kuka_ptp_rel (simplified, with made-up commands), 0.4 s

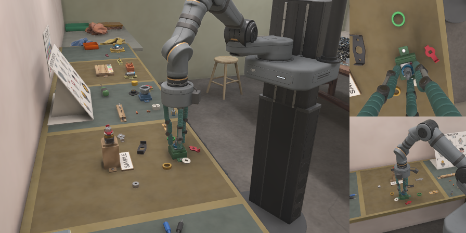R joints 24 -38 48 94 -12 44 -92, 600 28 50, 0 0 -100, -100 -7 0, 33. Torso joints 817. Base. Camera 1226 772 562, -58 -71 -40, -77 64 0

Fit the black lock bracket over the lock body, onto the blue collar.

PTP_REL {A1 0.06, A2 3.49, A3 -4.41, A4 -4.31, A5 -2.88, A6 10.27, A7 -8.94}
GRIP(51.9)
